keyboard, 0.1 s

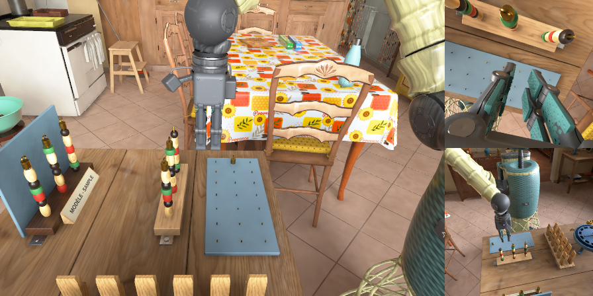R -18 298 501, -1 100 0, -3 0 100, 22. Camera 427, 2 54 84, 100 -4 0

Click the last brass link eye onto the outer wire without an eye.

> d10 f13 w16
